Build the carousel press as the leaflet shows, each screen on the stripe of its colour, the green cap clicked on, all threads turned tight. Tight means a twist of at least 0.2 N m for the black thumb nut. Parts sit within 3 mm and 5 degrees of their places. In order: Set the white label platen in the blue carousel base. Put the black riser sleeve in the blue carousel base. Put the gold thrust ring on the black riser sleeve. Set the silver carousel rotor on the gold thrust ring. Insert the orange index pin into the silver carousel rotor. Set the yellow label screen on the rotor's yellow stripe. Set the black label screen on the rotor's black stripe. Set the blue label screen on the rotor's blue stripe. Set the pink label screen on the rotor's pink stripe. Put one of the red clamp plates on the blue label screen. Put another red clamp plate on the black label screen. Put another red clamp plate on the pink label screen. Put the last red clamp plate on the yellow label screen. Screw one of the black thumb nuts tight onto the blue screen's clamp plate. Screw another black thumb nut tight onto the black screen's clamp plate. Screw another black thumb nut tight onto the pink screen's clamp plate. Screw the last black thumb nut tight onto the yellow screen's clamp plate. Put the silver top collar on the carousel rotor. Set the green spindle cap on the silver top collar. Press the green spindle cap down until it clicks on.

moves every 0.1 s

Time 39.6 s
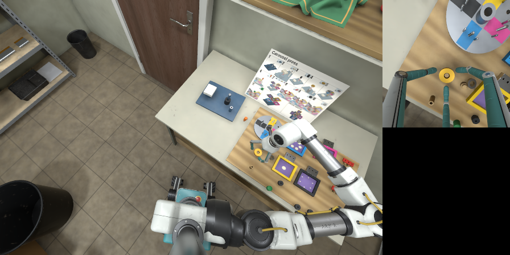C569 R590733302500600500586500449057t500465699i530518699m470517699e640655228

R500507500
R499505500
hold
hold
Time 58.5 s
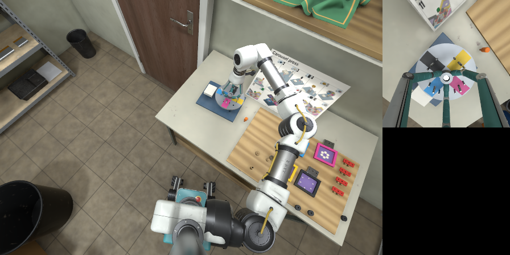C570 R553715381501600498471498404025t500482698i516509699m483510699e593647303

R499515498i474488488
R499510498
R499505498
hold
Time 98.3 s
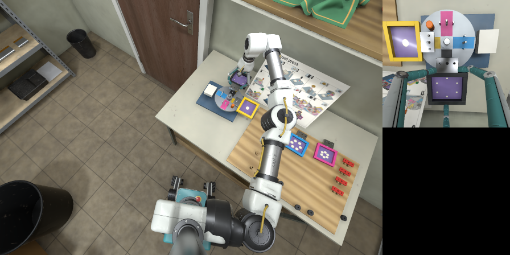C570 R565712400500600501453499588097t500466699i534520700m421546699e577646311

hold
hold
hold
hold
R499499497
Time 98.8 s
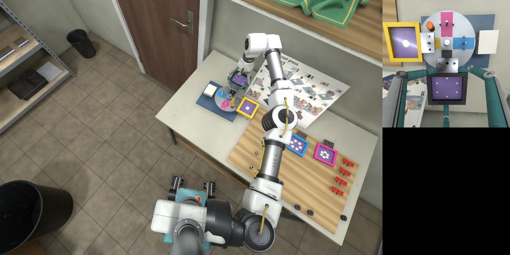C570 R565712400500600501453499588097t500466699i534520700m421546699e578646310

R499500496500500501500
R500502496500500502500
R500503497
R499504498
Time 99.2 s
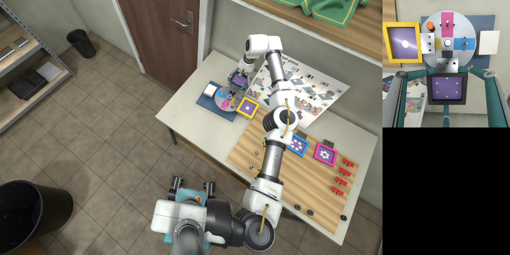C570 R565713399498600500453499588097t500466699i534520700m421546699e579647310

R498504498
R498504498
R499505498
R499505498
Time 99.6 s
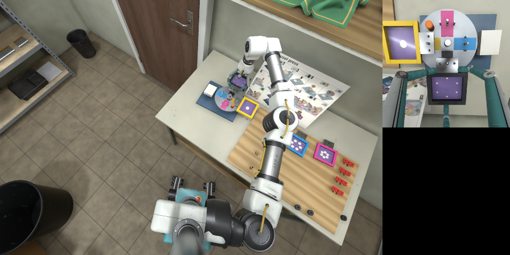C570 R565715399498600500453499588097t500466699i534520700m421546699e579648310

R499505498
R498505498
R498505498
R498505498t501515497m515490504
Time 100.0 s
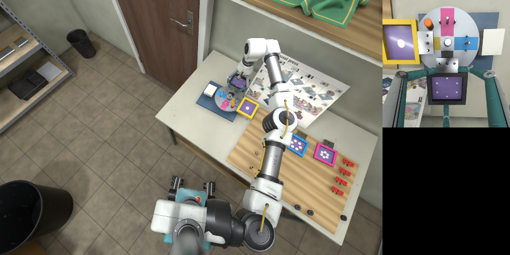C570 R565718399498600501453499588097t500466699i534520700m421546699e580650310

R499505498
R499505498
R499505498
R499504498
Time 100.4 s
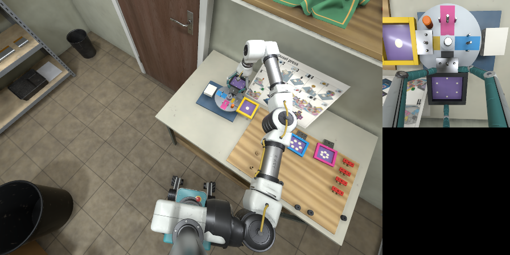C570 R565720399498600500453499588097t500466699i534520700m421546699e580651310

hold
hold
hold
Rt500492500i507504500m500500501
Rt500490501i508505500m502499502
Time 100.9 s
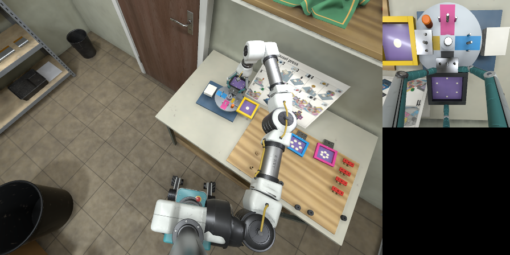C570 R565721399498600500453499588099t500465699i535520700m420546699e580651310

Rt500490501i509505500
R498499498t500491500m502499502
R498499498t500497499i499500500m500499501
Rt500500499m498500500
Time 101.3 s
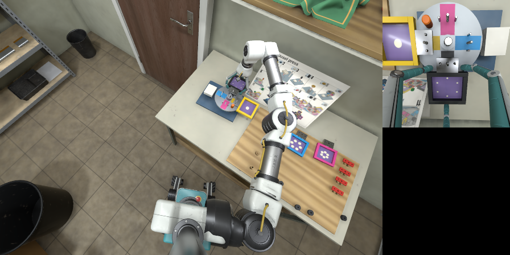C570 R565721399498600500453499588114t500453700i543525700m419547700e580651310

Rt500502500i497498500m496501499
Rm495502498
Rm498501499
Rt500499500
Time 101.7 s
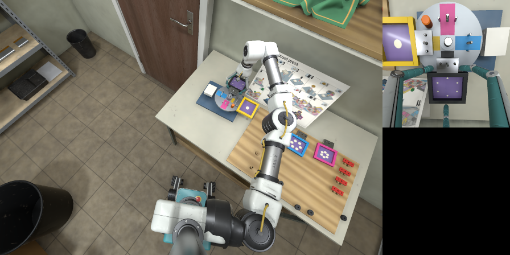C570 R565721399498600500453499588113t500454700i540523700m416548699e580652310

Rm502499501
Ri501500500
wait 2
R499490498
R499480498
R500460497
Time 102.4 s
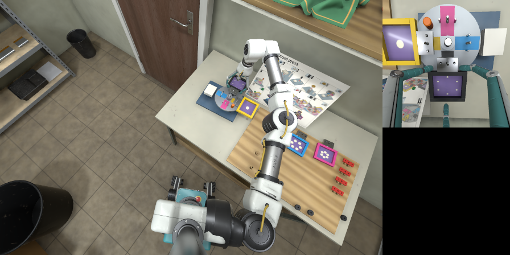C570 R565717399498600501453499588113t500454700i541523700m417548699e580650310

R505445492500499500500
R519442480500496500500
R535451465500491500500
R551474452500478500500
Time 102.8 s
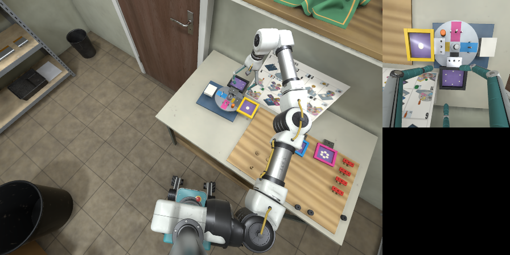C570 R570702395498600501449498586113t500454700i541523700m417548699e587642306

R559496445500463500500
R558510445499448500500
R554515448499439500500
R549515452499434500500
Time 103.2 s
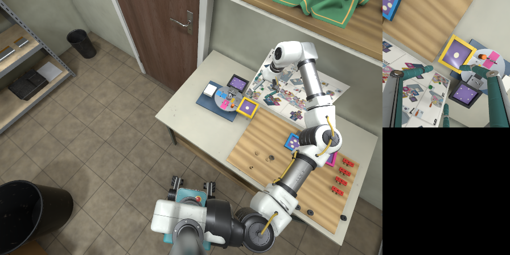C570 R589703378498600500414498551113t500454700i541523700m417548699e609644291

R547515454499432500500
R547515454499431500500
R547514455500431500500
R547514455500431500500e531507454
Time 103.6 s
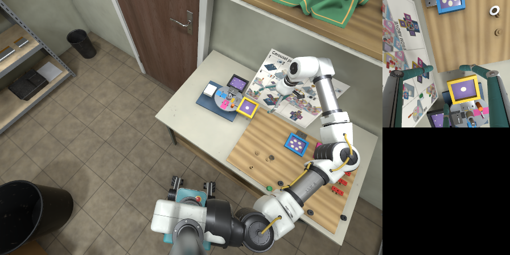C570 R607709361499600499406498467113t500454700i541523700m417548699e622648277

R547515454500431500500
R547515454500430500500
R548515454500430500500
R548515454500431500500
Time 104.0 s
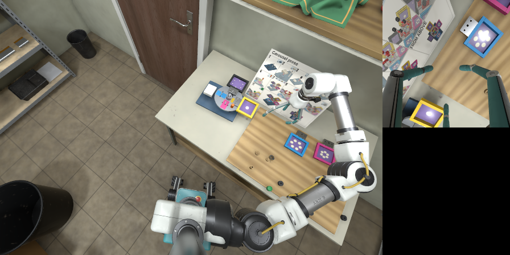C570 R623714347500600499457499410113t500454700i541523700m417548699e631650261

R550515453501432500500
R553516450501436500500
R556519446501443500500
R554525448500458500500
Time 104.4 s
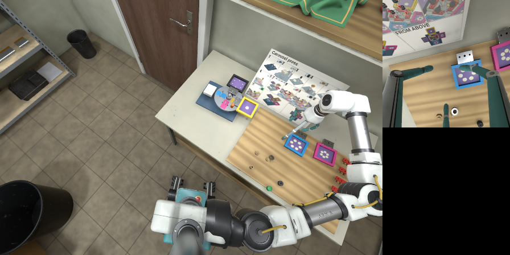C569 R641720331500600500526500403113t500454700i541523700m417548699e637653244

R548530454500473500500
R533530468500486500500
R519526481
R507516491
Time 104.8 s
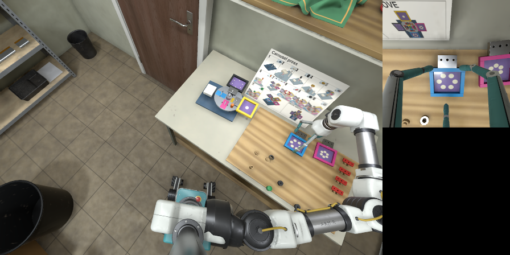C569 R652730321500600500542500409113t500454700i541523700m417548699e639655232

hold
hold
hold
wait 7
R499498501
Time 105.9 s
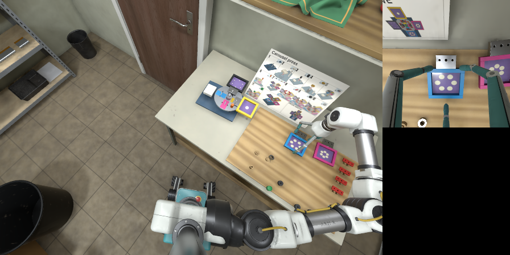C569 R652731320500600500542500409113t500454700i541523700m417548699e639656232

hold
hold
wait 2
R499499499
R499500500
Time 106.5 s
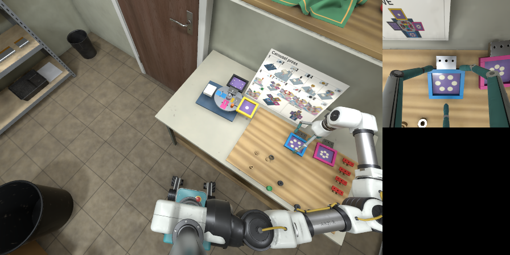C569 R652731321500600500543500409113t500454700i541523700m417548699e639656232

R499501501500501500500
R500502501
R500502501
R499503500
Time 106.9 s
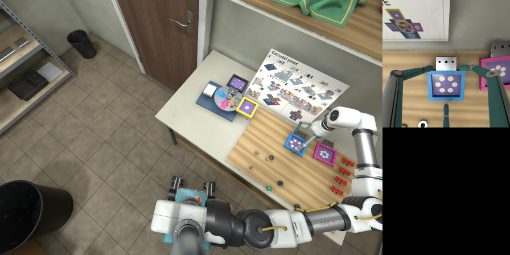C569 R653733321500600500542500409113t500454700i541523700m417548699e639656233

R499504500501500499500
R498505499
R499505499
R499505499500500500500
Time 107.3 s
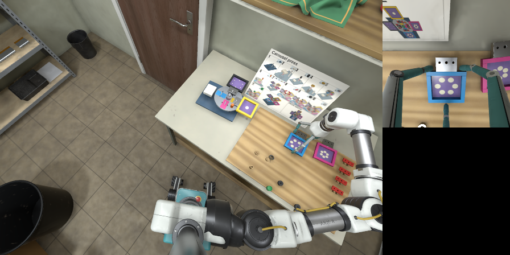C569 R653735322501600500542500409113t500454700i541523700m417548699e639656232

R499505499
R499505499
R499505499
R499505499
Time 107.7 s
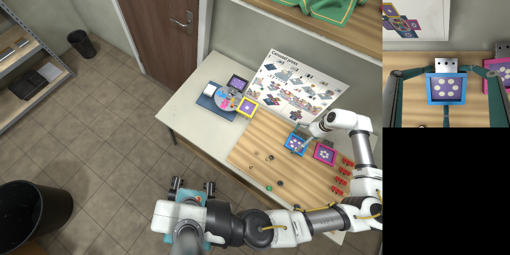C569 R653736322501600500542500409113t500454700i541523699m417548699e639657233

R499498499t500499500i500501500
R499498499t500498500
Rt500497500i500501501m500501500
hold
hold
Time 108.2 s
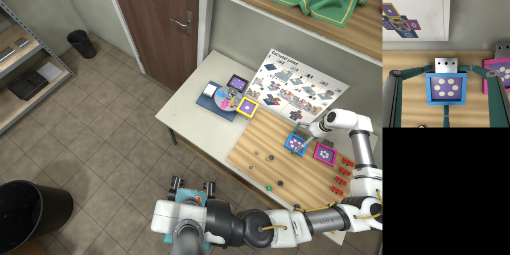C569 R653736322501600500542500409116t500451699i541523700m416549699e639657233

Rt500501500m500499500
Rt500514500i502501500m502498499
Ri487493500m503498500
Rt500511500i485492499m504498500
Rt500506500m506497501
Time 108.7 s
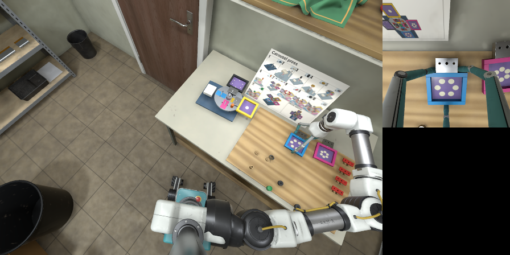C569 R653736322501600500542500409102t500463700i535521700m419547699e639657233

Rt500508500m506496501
Rt500511499m508495501
Rt500513498i493495499m509494502
Rt500514497
Rt500515497
Rt500515496
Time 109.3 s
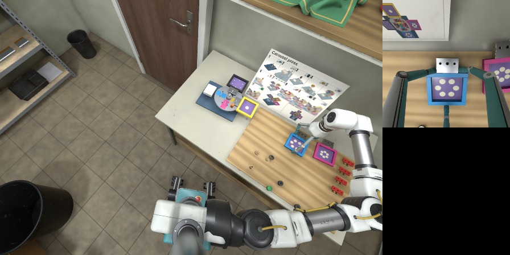C569 R653736322501600500542500409098t500466700i533521700m420547698e639657232

hold
hold
Rt500502500i497495499m507494503
Rt500507499i490491498m515490505
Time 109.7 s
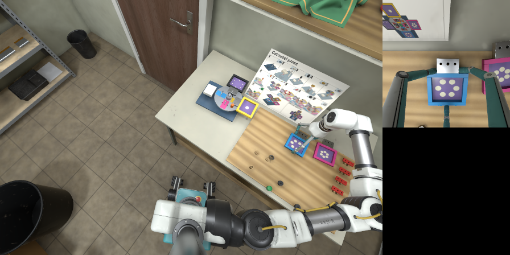C569 R653736322501600500542500409098t500467699i533522700m420548698e639657233

Rt500513497i484487496m523486506
Rt500517496i482487495m524486505
Ri482488496m522486505
Rt500516496
Rm521485505
hold
R498496499
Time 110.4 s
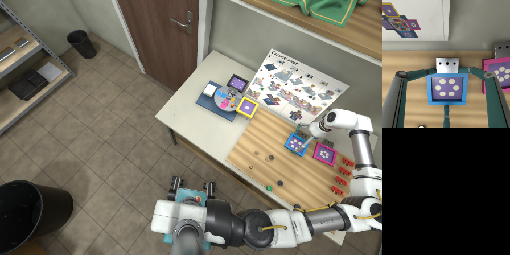C569 R653736322501600500542500409097t500467699i533521699m421547698e639657233

R498493500
R496486501
R493476503
R484468508
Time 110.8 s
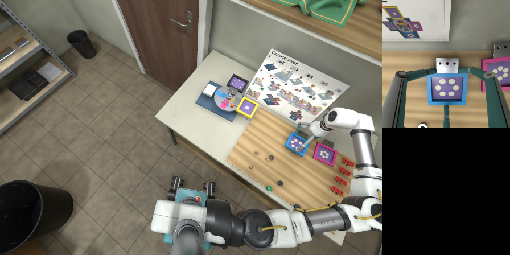C569 R652733322500600500542500409097t500466699i533521699m421547698e639656233

R470461517500502500500
R456463525500505500500
R446469532500509500500
R441477535500513500500
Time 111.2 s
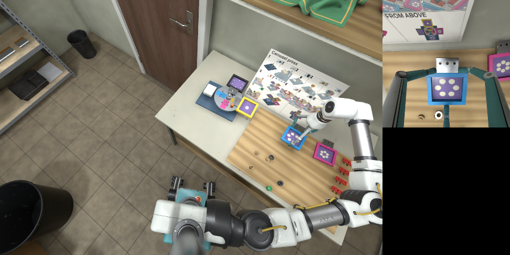C569 R640722329500600500537500407097t500466699i533521699m421547698e638655239

R438482536500518500500i483487496m520485505
R437485537500523500500e488496543
R437485537501527500500
R437486537501530500500
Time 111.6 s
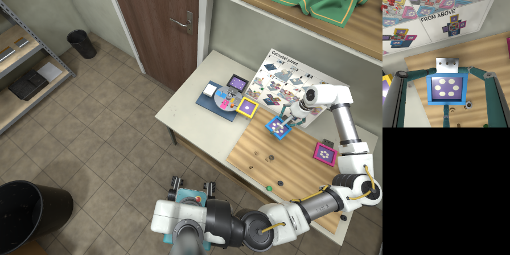C569 R620717341501600500515500401097t500466699i533521699m421546698e634653253

R437486537501531500500
R437486537500531500500
R438486537500531500500
R437486537500531500500
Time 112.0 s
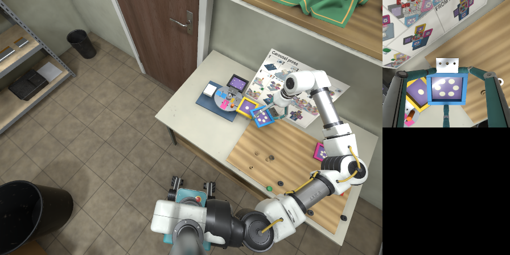C570 R600713353501600500480500402097t500466699i533521699m421546698e627652269

R437485536501531500500t500516497i484486496m520486505
R437485536501531500500
R438485536501531500500e461491546
R438486537501531500500
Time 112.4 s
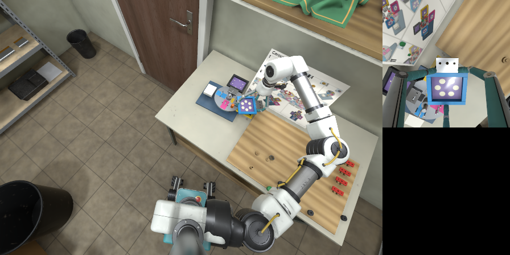C570 R580709365501600500447500415097t500466699i533520699m421546699e615650285

R437486537501531500500
R437486537501529500500
R437486537501526500500
R437486537501521500500i484487497m519487505
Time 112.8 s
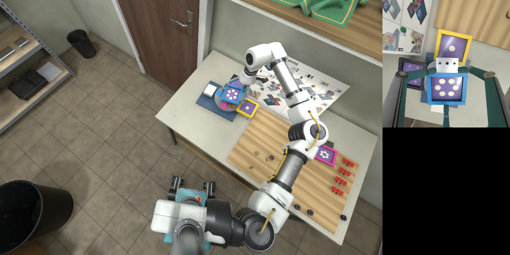C570 R560706378501600500422501438097t500466699i533520699m421546699e599647299

R437488536501517500500
R440496534501512500500
R446509532
R458518525
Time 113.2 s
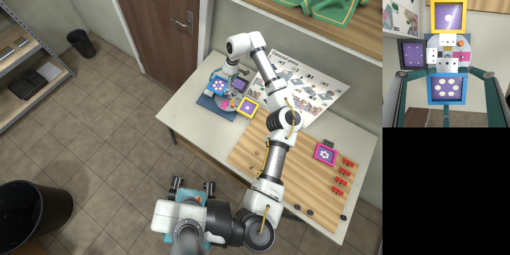C570 R541704390500600500413500451097t500466699i533520700m421546699e579645310

R474523515
R487518506
R496510500
Ri485486496m518486505
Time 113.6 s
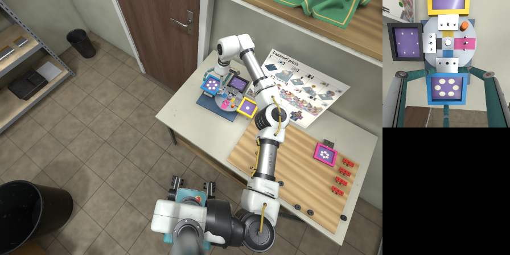C570 R535711394501600501413501451097t500466699i533520700m421546699e572648312

R499499498500500500500
hold
hold
hold
